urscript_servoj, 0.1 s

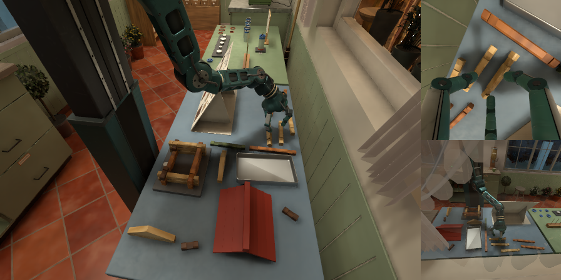R joints -42 10 68 -45 -44 -116, 442 233 70, 18 1 -98, -98 -4 -18, 56, tips 0 -37 153, 31 18 153, -31 18 153. Torso joints 813. Base. Camera 302 -478 666, -14 69 -71, 98 17 -3
servoj([-0.7358, 0.1699, 1.1800, -0.7808, -0.7742, -2.0322])
rq_move(158)
set_thumb([0.000, -0.037, 0.153])
set_index([0.031, 0.018, 0.153])
set_middle([-0.031, 0.018, 0.153])
set_torso([0.813])
set_base([0.000, 0.000, 0.0000])

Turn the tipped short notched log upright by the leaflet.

servoj([-0.7359, 0.1789, 1.1628, -0.7907, -0.7747, -2.0155])
set_index([0.031, 0.018, 0.152])
set_middle([-0.032, 0.018, 0.153])
set_base([0.000, 0.000, 0.0003])
